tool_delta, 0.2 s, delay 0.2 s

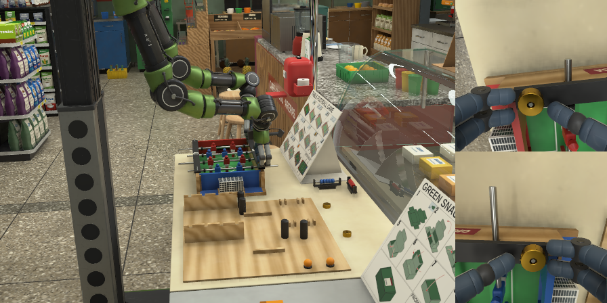R 98 671 1911, 1 100 -1, 21 -1 -98, 31, tips 0 -24 129, 12 23 130, -12 23 130. L 63 672 2267, 0 100 1, -13 1 -99, 31, tips 0 25 129, 12 -24 130, -12 -23 130. Base. Camera 1559, -1 31 95, 100 4 0

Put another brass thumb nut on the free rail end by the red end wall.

R508530458500499511501t500500500i500501500m500500500 L490482453500503485501t500501500i500499500m500498500 B500500500
